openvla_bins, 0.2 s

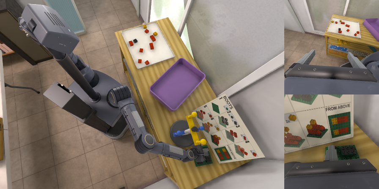R 461 400 1045, 81 6 58, 18 92 -34, 0. L -567 -466 1058, 66 -16 73, 52 81 -29, 110. Base. Camera 1156, 2 -35 -94

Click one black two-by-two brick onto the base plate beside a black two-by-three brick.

129 126 124 128 125 129 46 128 128 128 128 128 128 255 128 128 128
